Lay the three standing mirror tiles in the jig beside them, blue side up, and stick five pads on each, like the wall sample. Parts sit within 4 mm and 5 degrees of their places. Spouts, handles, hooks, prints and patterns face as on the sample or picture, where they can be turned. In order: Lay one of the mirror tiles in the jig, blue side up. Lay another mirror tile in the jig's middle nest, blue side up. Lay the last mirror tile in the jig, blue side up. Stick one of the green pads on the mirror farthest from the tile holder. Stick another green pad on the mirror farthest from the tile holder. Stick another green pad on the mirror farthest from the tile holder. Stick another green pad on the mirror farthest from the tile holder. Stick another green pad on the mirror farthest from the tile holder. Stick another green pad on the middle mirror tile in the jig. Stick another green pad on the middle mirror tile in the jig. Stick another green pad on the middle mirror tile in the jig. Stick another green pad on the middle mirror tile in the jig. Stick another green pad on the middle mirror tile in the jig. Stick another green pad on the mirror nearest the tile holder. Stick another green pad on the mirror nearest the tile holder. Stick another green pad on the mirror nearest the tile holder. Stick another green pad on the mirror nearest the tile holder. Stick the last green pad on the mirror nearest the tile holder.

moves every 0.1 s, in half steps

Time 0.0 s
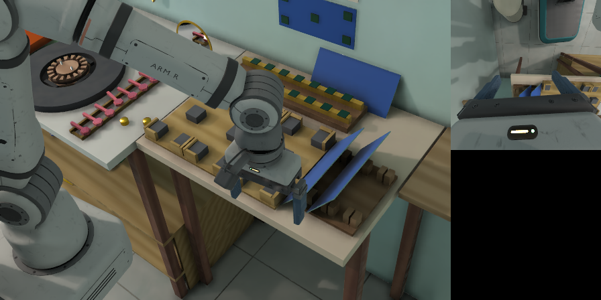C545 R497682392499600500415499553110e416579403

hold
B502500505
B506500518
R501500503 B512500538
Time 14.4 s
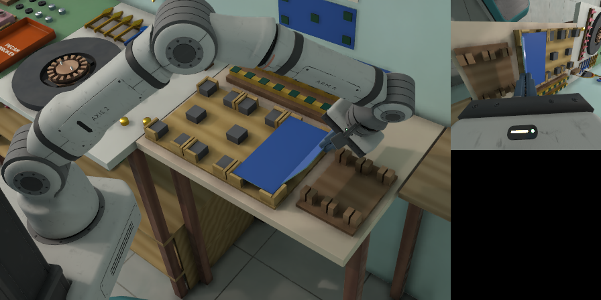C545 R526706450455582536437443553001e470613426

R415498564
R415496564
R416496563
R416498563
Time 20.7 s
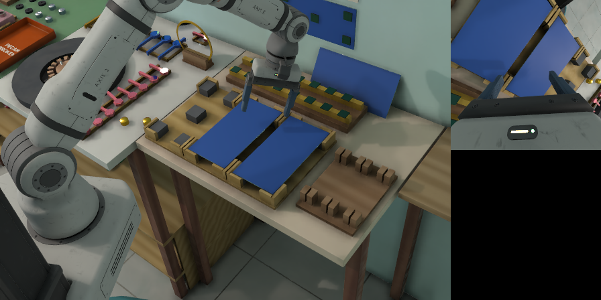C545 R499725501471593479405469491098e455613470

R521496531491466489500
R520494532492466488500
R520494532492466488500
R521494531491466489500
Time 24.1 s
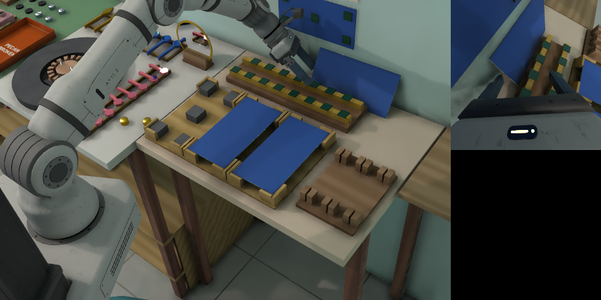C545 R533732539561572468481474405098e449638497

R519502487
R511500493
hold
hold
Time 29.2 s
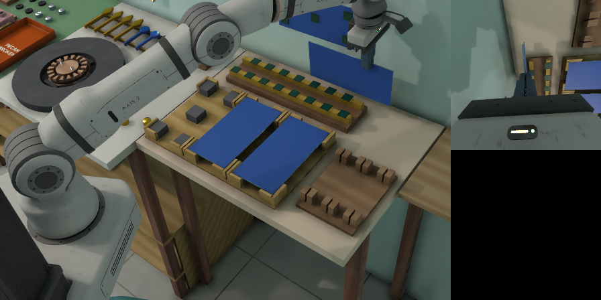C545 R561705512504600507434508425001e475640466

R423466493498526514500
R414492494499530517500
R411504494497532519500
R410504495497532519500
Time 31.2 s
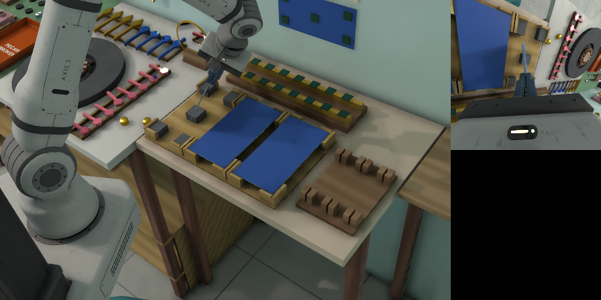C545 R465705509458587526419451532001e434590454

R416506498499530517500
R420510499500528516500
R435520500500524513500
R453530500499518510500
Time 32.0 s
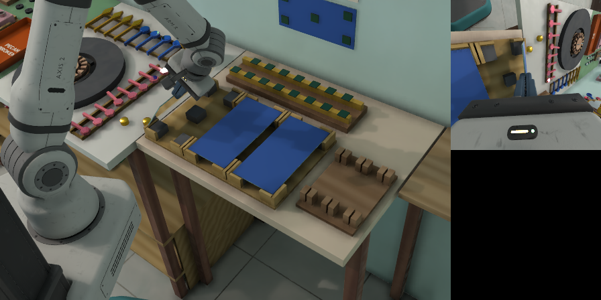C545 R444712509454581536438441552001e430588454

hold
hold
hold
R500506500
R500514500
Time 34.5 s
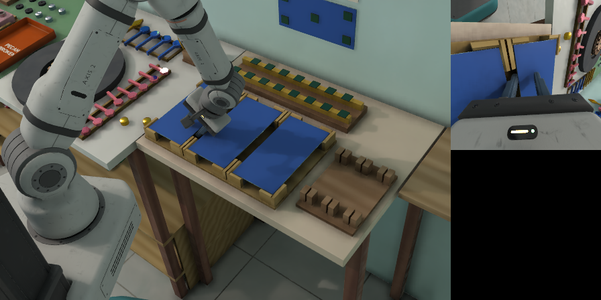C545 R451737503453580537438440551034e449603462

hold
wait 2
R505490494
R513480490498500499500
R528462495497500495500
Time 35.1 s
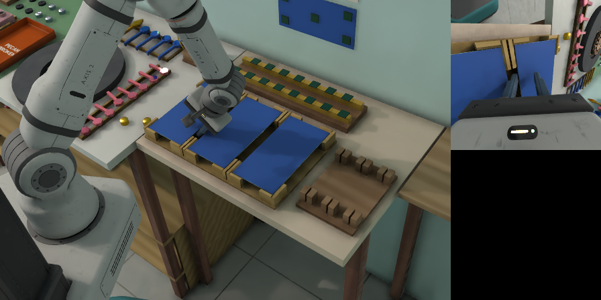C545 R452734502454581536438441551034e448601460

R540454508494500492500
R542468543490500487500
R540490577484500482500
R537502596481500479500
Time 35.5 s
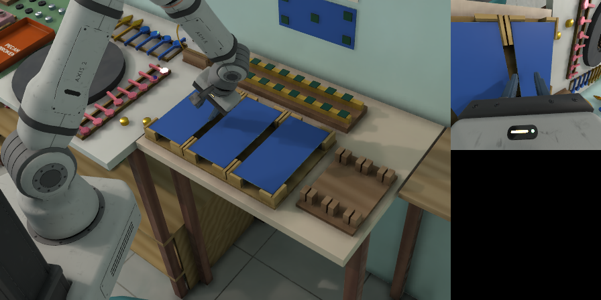C545 R461728511462587530432452556034e443598463

R536504598481500476500
R538502595482500475500
R538502595484502476500
R537502596482502477500
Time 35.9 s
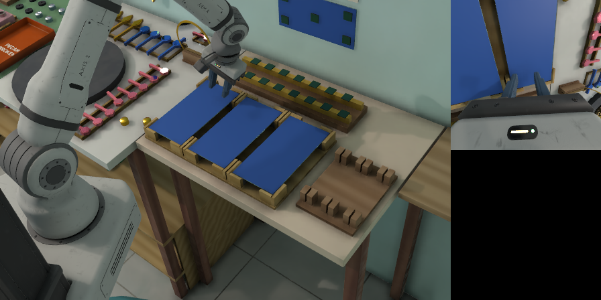C545 R469729532478596517426473561034e439604475

R537502596482500477500
R537502593482500477500
R534504584484502479500
R526514566488502483500
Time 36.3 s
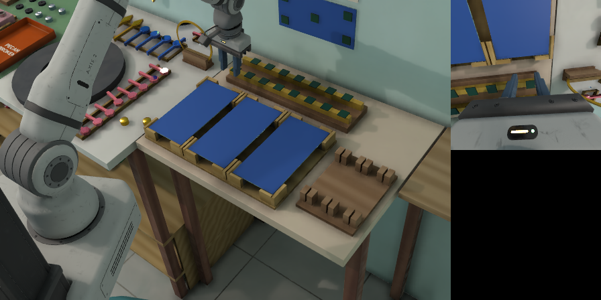C545 R477730552494600503423494563034e438615489

R518524547492500488500
R509524523
R503520505
R501510498
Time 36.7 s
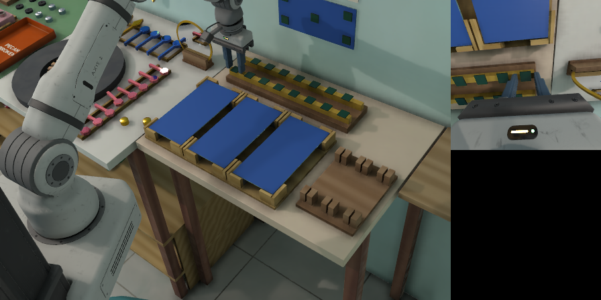C545 R480735558500600499423500563034e438622495

hold
hold
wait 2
R500502500500500500487
hold
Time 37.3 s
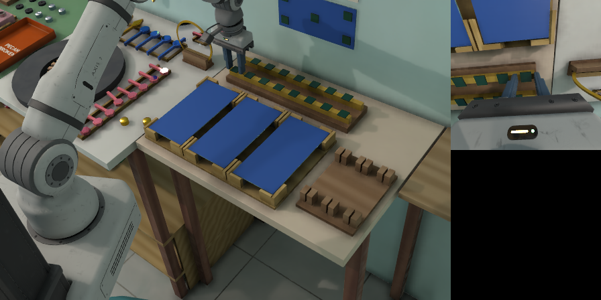C545 R480735558500600499423500563034e438622495

hold
hold
hold
hold
R500502500498500499500
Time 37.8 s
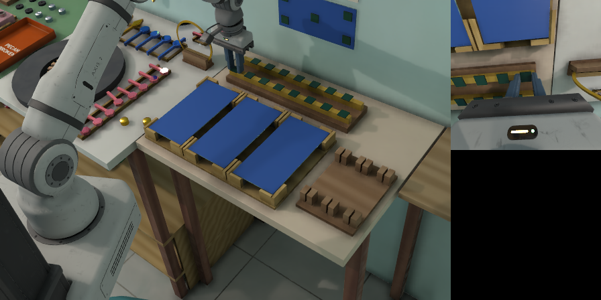C545 R480735558500600499423500563024e438622495

R500500500495500493500
R500500500494500492500
hold
hold
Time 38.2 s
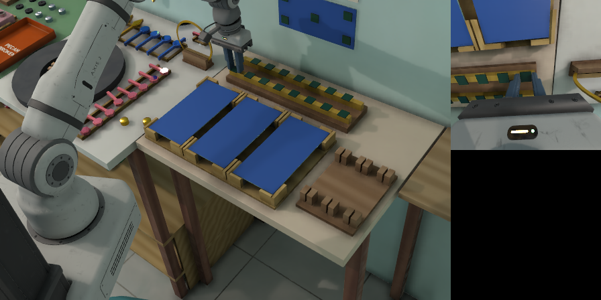C545 R480735558503600496423505563023e437622496

hold
hold
hold
hold
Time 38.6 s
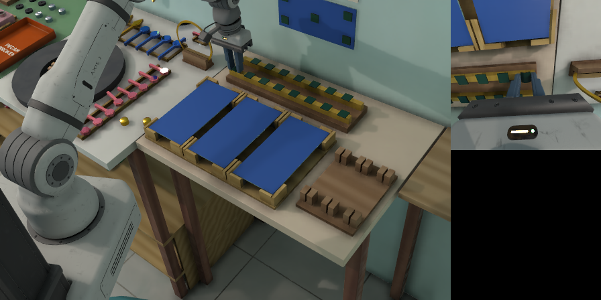C545 R480735558503600496423505563021e437622496

hold
R498490499
R494480495
R473478480502500501500
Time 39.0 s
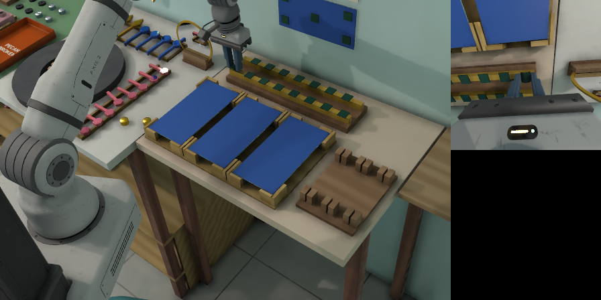C545 R479732557503600496423505563021e436621495

R448486462503500503500
R433494449503500503500
R430500447502500504500
R442510457502500504500
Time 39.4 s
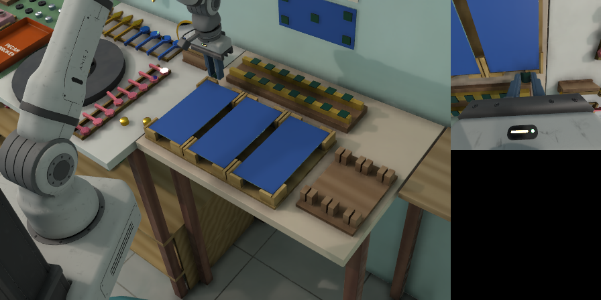C545 R465731547501600498423502563021e430610489

R459520468502500504500
R477524481
R491520492
hold
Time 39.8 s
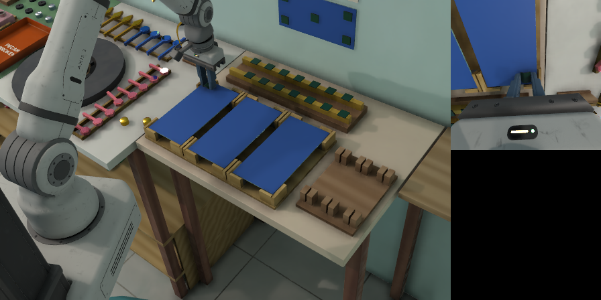C545 R461736543500600499423500563021e429608488

R500502500
hold
hold
R500500500
hold
hold
R500500500500500500506
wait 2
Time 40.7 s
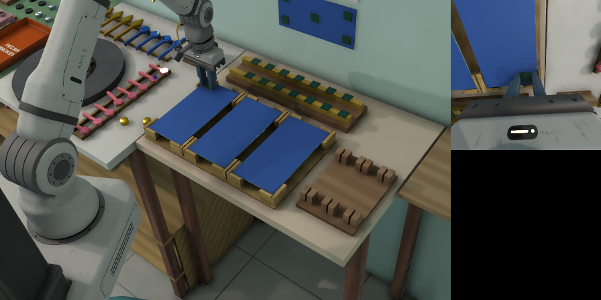C545 R461736544500600499423500563027e429609489

hold
R500496500
R500488500
R500488500
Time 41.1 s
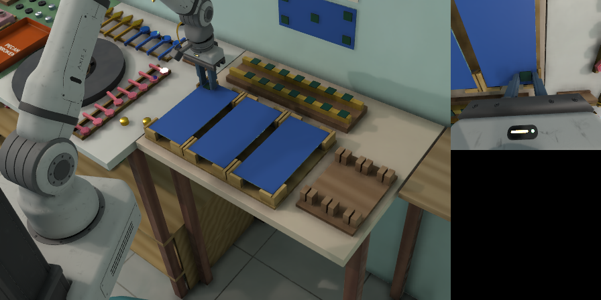C545 R461735544500600499423500563027e429608488

R500494500
hold
hold
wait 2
R501498498501502498480
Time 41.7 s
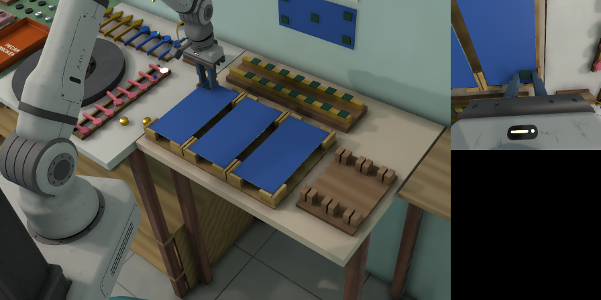C545 R461734544500600499423500564027e428608488

hold
R500500500
R500504500
R500510500
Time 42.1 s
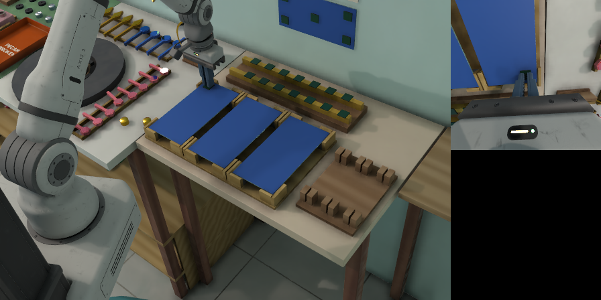C545 R461735544500600500423500564005e428608488

R498514499
R500510500
R500506500
R500498500
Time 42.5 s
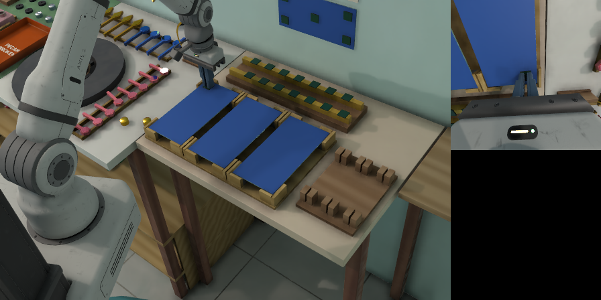C545 R461735544500600500423500564005e429608488

R502486501500500500529
R517472511
R538466524
R562478538
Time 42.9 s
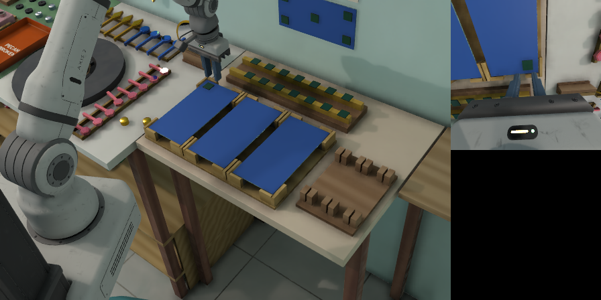C545 R466730547500600500423500564028e429608487

R575492550
R582498555
R581500552
R578500550
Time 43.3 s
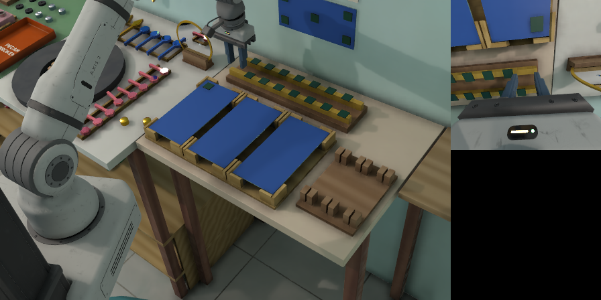C545 R484730559500600499423500564034e438619493

R572502547
R553512536
R536524522
R517524511
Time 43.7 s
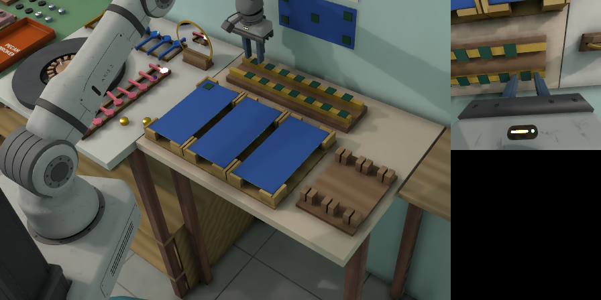C545 R494732565500600499423500564034e444633497

R505518504
R500510500
R500504500500498500500
R500500500
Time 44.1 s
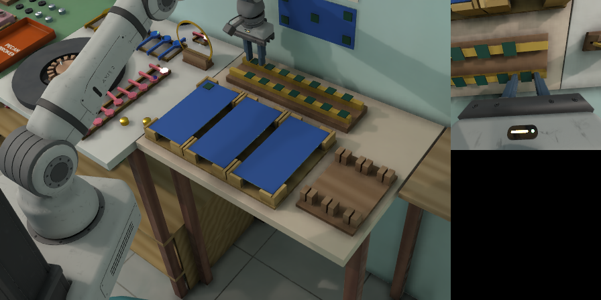C545 R494735566500600499423500563034e445635498

R500500500500500500500
hold
hold
R500500500500500500488
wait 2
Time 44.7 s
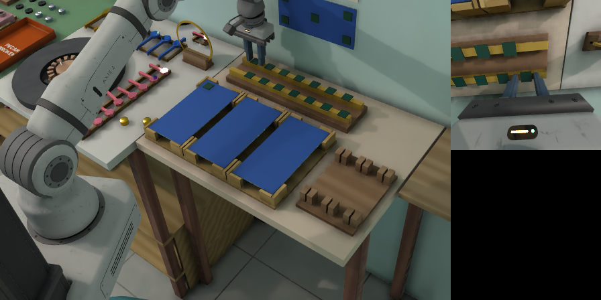C545 R494735566500600499423500564028e445635498

hold
hold
hold
R501500498500500497500
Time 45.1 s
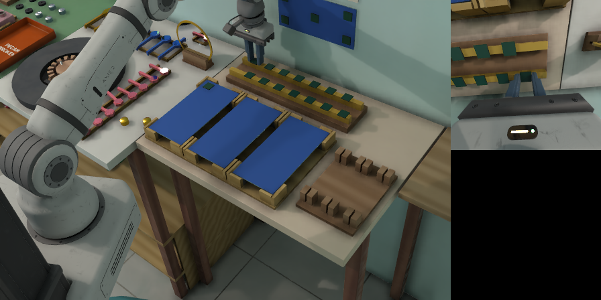C545 R494735566500600499423500564024e445635498

R501498498495500493500
R501498498495500493500
R501498498497500495500
hold
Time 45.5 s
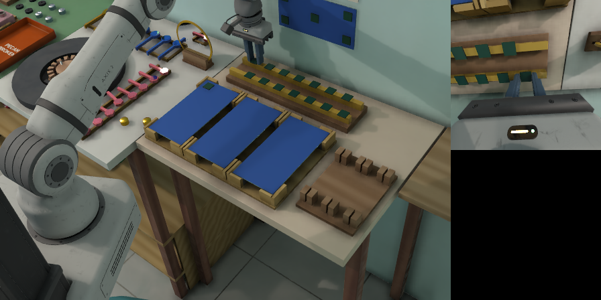C545 R494735566504600497423505564024e444635499

R501500498
hold
hold
R498488499
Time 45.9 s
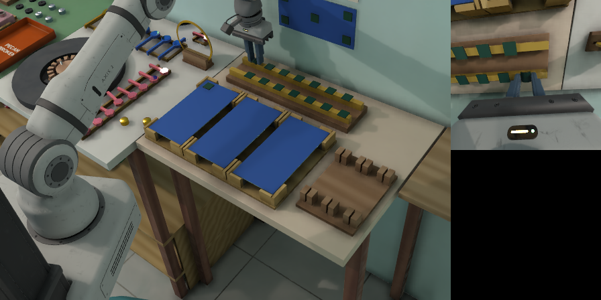C545 R495735566504600497423505564022e444635499

R492478494
R468478473
R444488451
R429494435500500503500
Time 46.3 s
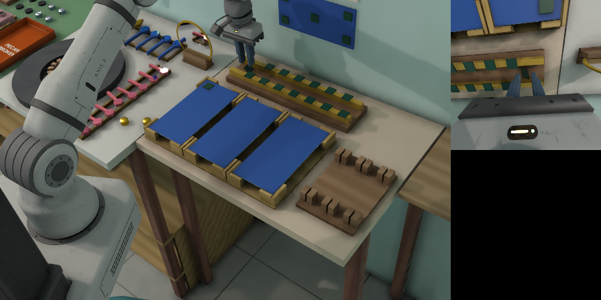C545 R486731558504600497423505564022e440625495

R422498427
R419500425500500503500
R419500425
R419500425502500501500
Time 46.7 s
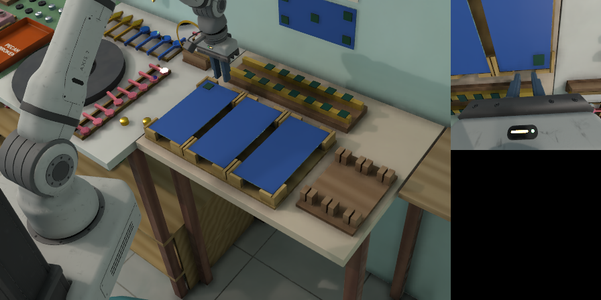C545 R469731542503600498423504564022e432609487

R419500425500500503500
R419498425500500503500
R421500426
R418500426500500503500
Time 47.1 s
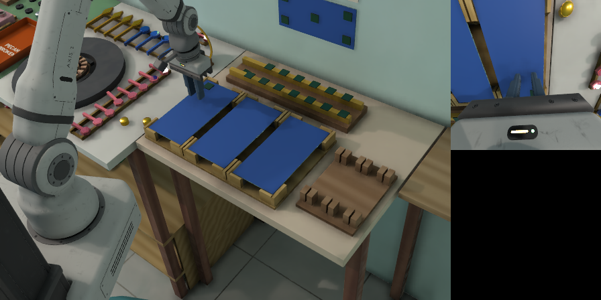C545 R451731526502600499423502564022e424598479

R418500426
R422500427500500503500
R427502431
R440510444
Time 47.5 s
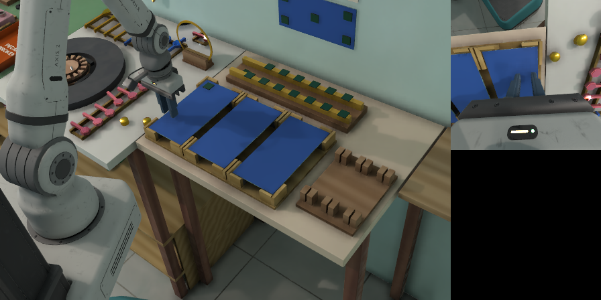C545 R435731511501600499423501563022e415590472

R454520459
R475524477
R489520491
R498512499
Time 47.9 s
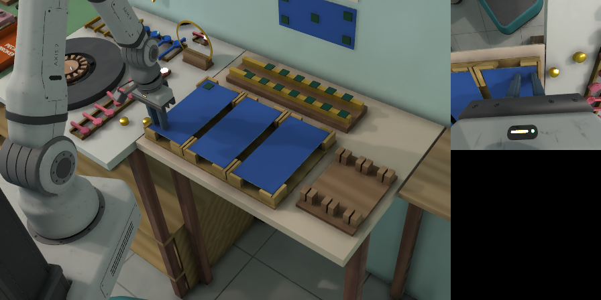C545 R430735506500600499423501563022e414591473

R500504500502500501500
hold
hold
hold
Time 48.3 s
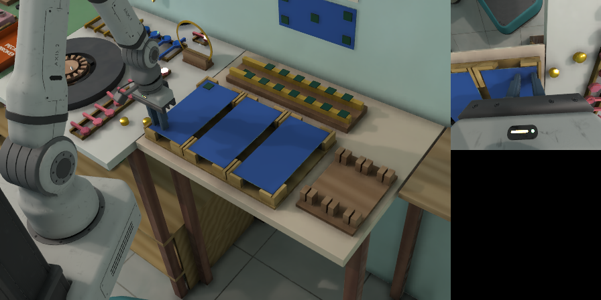C545 R430736506500600500423500563022e414591473

R500488500500500500512
R505476504
R523470522
R547474544
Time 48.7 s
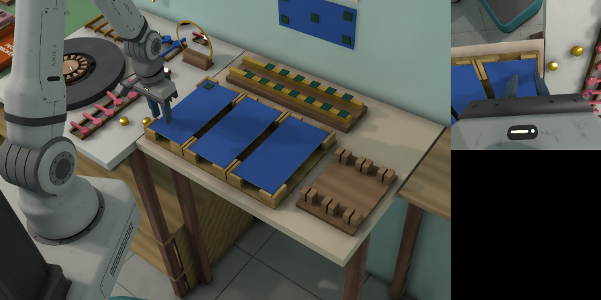C545 R433731510500600500423500563034e414589470

R567486561
R576494568
R578498573
R579500574
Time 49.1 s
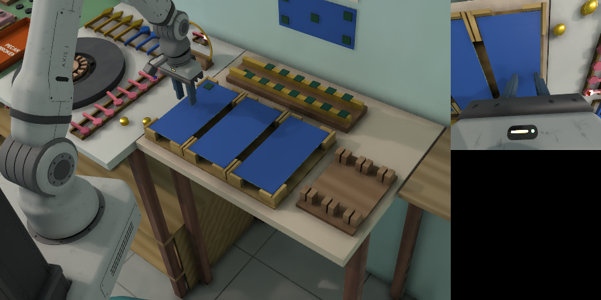C545 R447730523499600499423500564034e421595476

R580500572
R580498572
R580498572
R579500574
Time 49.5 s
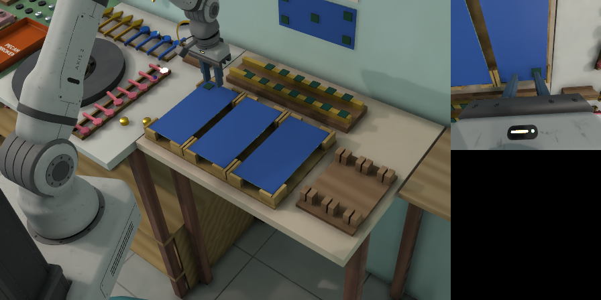C545 R465730539499600499423500563034e430604483

R579500574
R579498571
R577498570
R573500569
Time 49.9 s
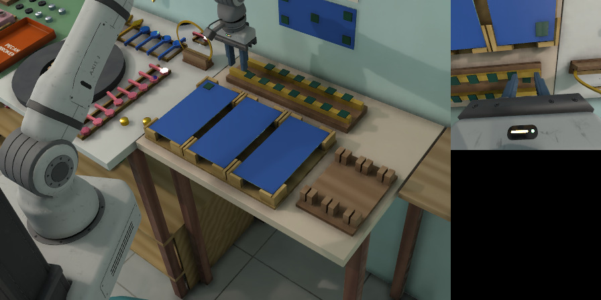C545 R484730556499600499423500564034e438618491

R563500558
R551500545
R534498531
R520498519
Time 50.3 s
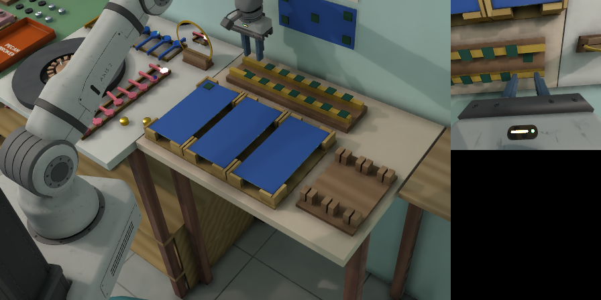C545 R493730565499600499423500564034e444631496

R508498509
hold
hold
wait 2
R497500487
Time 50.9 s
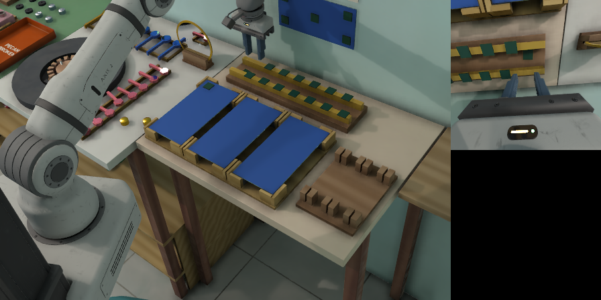C545 R494730566500600500423500564034e444632497

R493500474
R486498452
R480500436
R480512439
